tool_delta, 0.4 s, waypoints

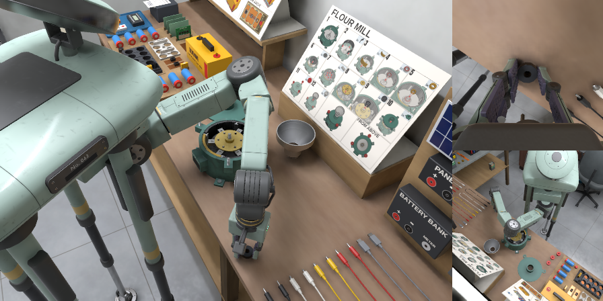R 49 829 466, 0 100 0, 94 0 -34, 31. Base. Camera 1651, 0 71 70, 100 0 0

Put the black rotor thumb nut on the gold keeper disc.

R500500492500500500470
